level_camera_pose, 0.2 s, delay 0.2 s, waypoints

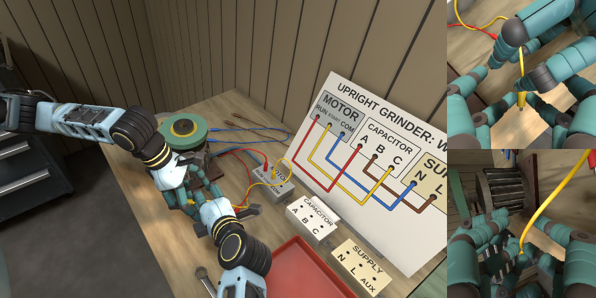R -55 547 367, -37 47 80, 17 88 -44, 27, tips 19 -22 131, 19 22 131, -19 9 127, -19 -9 127. L -79 540 365, 42 90 -10, -15 -3 -99, 81, tips 18 49 131, 19 -48 132, -19 -12 131, -19 13 131. Base. Camera 1453, -1 72 70, 100 2 0
R486637342463547580517588456027t500500500i500500500m500500500r500500500 L480635341542590490485497401081t500500500i500500500m500500500r500500500 B500500500

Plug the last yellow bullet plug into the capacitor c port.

R486637342463547580517588456026m500486492r500514492 L478629342540591490476500403048t500481500i500516499m500498500r500501500
